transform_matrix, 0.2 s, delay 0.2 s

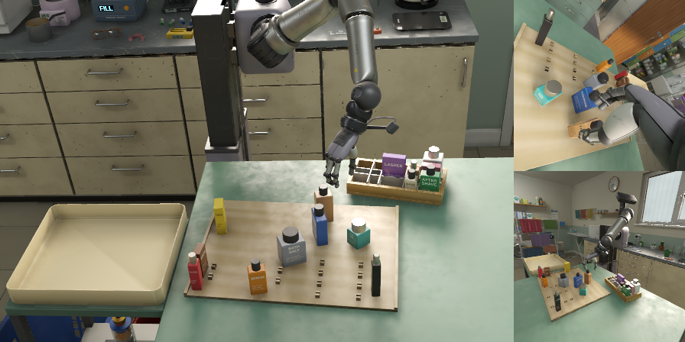R 267 -544 152, 1 2 -100, -69 -73 -2, 46, tips 12 10 105, 20 69 106, 6 69 106, -8 34 55. Base. Camera 268 -1876 1102, -13 81 -57, 99 10 -8
matrix: 0.728 -0.685 0.006 0.267 -0.685 -0.728 0.018 -0.544 -0.008 -0.017 -1.000 0.152; gripper: 0.046; thumb: 0.012 0.010 0.105; index: 0.020 0.069 0.106; middle: 0.006 0.069 0.106; ring: -0.008 0.034 0.055
base: 0.000 0.000 0.000

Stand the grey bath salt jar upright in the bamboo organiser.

matrix: 0.470 -0.882 0.000 0.179 -0.882 -0.470 0.006 -0.643 -0.005 -0.003 -1.000 0.147; gripper: 0.047
